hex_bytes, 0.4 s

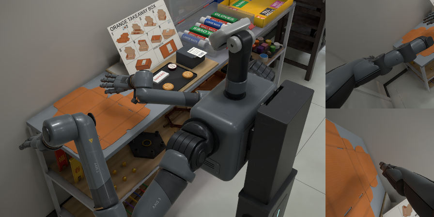R -206 1092 1408, -4 88 48, -91 -22 34, 28, tips 58 103 74, 33 143 97, 6 153 101, -22 144 97. L -355 886 817, 0 100 0, 78 0 -62, 96, tips 124 -4 34, 34 -144 95, 6 -153 101, -22 -144 97. Base. Camera 2002, -1 65 76, 100 2 0

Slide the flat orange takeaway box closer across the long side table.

72171B960AEAA547ECB5E800800800800800800800800800800800800800800800800800800000800800800800800800800800800800800800800800800
